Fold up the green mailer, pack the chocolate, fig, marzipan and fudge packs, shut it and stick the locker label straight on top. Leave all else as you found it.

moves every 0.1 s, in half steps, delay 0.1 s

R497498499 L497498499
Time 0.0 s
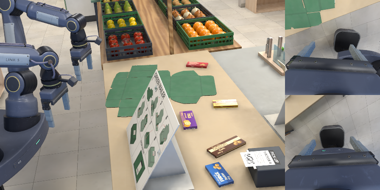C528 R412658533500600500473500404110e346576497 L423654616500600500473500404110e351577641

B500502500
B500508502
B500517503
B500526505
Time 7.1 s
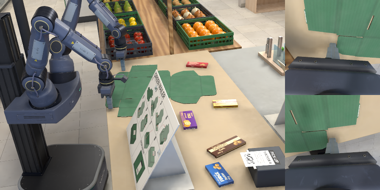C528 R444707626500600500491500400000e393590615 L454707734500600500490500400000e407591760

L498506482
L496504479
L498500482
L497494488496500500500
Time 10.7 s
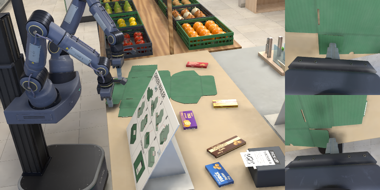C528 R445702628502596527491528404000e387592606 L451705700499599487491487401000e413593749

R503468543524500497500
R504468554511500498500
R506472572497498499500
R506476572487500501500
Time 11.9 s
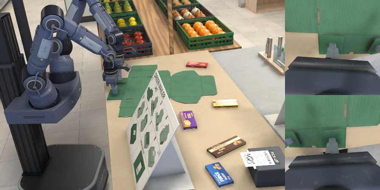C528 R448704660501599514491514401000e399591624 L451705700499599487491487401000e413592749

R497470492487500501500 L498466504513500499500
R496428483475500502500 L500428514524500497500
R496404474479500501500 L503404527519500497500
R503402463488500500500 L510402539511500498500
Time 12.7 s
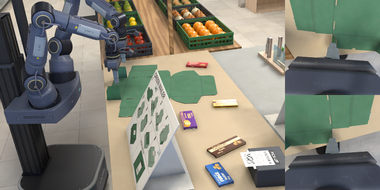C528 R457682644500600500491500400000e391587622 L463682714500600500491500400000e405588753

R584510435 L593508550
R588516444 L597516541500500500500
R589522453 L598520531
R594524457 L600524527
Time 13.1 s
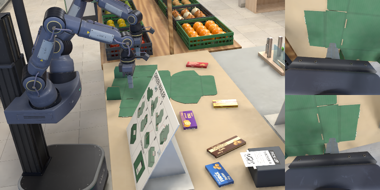C528 R476685631500600500491500400000e404595621 L484685723499600500491500400000e418596752

R593526460 L599526522
R593524460 L598526521
R593524460 L598524521
R591524464 L594524521
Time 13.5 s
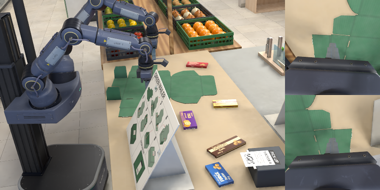C528 R496690623499600500491500400000e421610621 L506691727499600500491500400000e433610748

R555516479 L556514514
R518504491 L519504504
hold
hold
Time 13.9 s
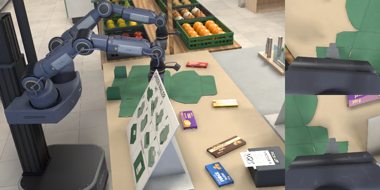C528 R503692620500600500491500400000e426618622 L513693729500600500491500400000e438617746

R498500501
hold
R498520501 L498518501
R501556502 L499554503
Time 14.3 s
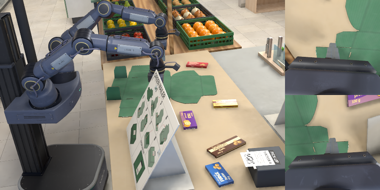C528 R504694620500600500491500400000e427618622 L513694729500600500491500400000e438617746

R502574503 L499574503500498500500
R502564503 L499564498
R500540507 L497538492
R499520513 L495518489e507514500
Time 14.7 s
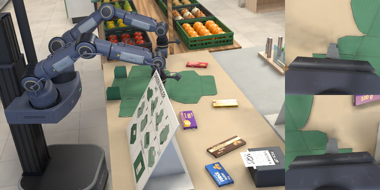C528 R504707621500600500491500400000e429623622 L513707729500600500492500400000e441622746

R499506517 L498506489
R501508523
R501504523
R501500521
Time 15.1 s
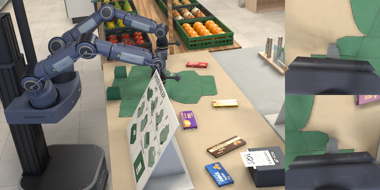C528 R504707623500600499491499400000e430623623 L513707728500600501492501400000e441623746

R499494513509500499500
R499488510522500498500
R500482512534500497500
R500476514538500497500
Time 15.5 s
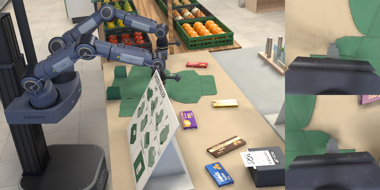C528 R504705623501599512491512401000e429624618 L513707728500600501492501400000e441623746

R500472519537498495500
R501470523537498495500
R501468532529500498500
R503466546518500498500
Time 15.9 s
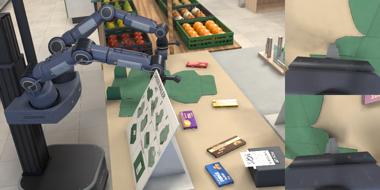C528 R505700625503594534492534406000e427625611 L513707728500600501492501400000e441623746

R504468562503498501500
R504474581491498501500
R505482579484500501500
R505492582486500500500
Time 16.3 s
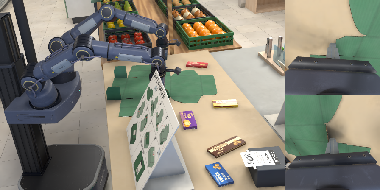C528 R506694639503595530492530405000e428621619 L513707728500600500492500400000e441623746

R505514579487500501500
R504536566487500501500
R501544547485500502500
R499542529484500501500
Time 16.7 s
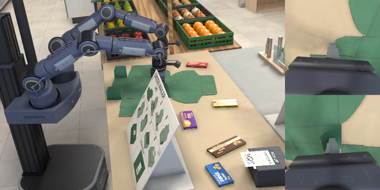C528 R507700653501598520492520402000e431623630 L513707728500600500492500400000e441623746

R500532514486500500500
R499522506
R498512501
hold
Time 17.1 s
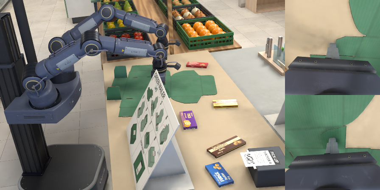C528 R507705655502599513492513401000e432624634 L513707728500600500492500400000e441623746

hold
R499512503 L498504489
R500514504 L496504486
L496500486
L496494486496500500500
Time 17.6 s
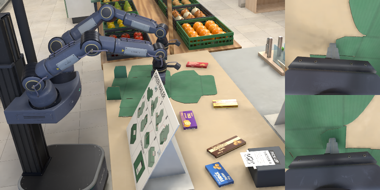C528 R507705655501599513492513401000e432625634 L513707728500600501492501400000e441623746

L496488486484500501500
R500514504 L498484485471500502500
L496480483462500503500
L495476482460502504500
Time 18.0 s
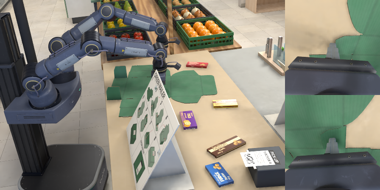C528 R507705655501599513492513401000e432625634 L513705728499599485493485401000e441623752

L496470474462502503500
L495470465466502503500
L494468454475500502500
L494470442489500502500
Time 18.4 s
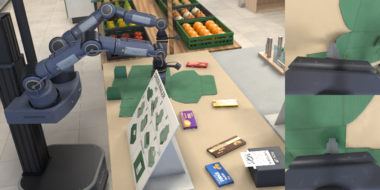C528 R507705655501599512492512401000e432625634 L513698725498594465494465407000e439624759

L492474424503502501500
R500514507503498501500 L491482415512502500500
L491488423515500498500
R498514504 L492502420515500498500
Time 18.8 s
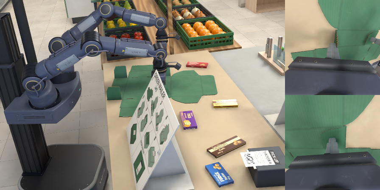C528 R507705655501599513492513401000e432626634 L512694709498596471493471405000e440621749

L492524427513500499500
L494540442513500499500
R498510504 L495542463516500499500
R499508506 L496536479516500499500
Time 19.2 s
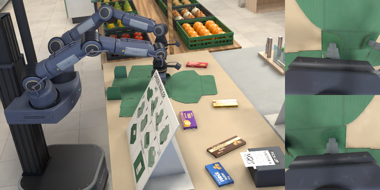C528 R507705655501599513492513401000e432625634 L511701697499598482493482402000e442623737

L499526491511500498500
R498500504500500500500 L499512498506500498500
R496470498488500500500 L497470507513500499500
R493432488477500498500 L495430515523500495500
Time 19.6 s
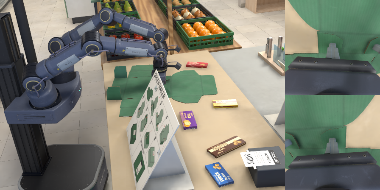C528 R508703655500600510492510401000e432624636 L511703696499600490493490401000e442624733

R483404477478500488500 L489404524519500485500
R469404470487500482540 L488406534510500482540
R445426473495500484540 L512434542503500493540
R424450477499500487540 L540460544502500506540
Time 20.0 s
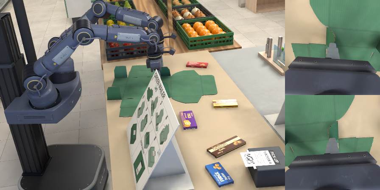C528 R501685650511599499492500400000e420607635 L511685702508600499492500400000e435613734

R409474484500500493540 L533486529501500509540
R398488489501500497532 L512496511500500504538
R391496496501500497500
R395500498498500494500
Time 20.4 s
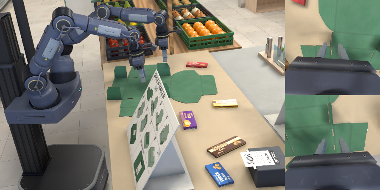C528 R481681647516599499492500400044e402592629 L515683706504600500492500400044e439619733

R395504503497500492500
R397506506498500489500 L498500501
R398506508499500487500
R397506509499500484500
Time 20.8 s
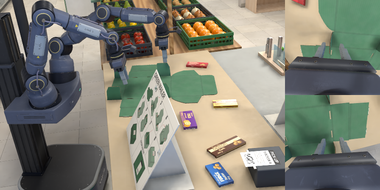C528 R460682648524597498492500400044e383584624 L515683706504600500492500400044e439619733

R397506509499500484500
R405506508499500487500
R441504504499500491500
hold
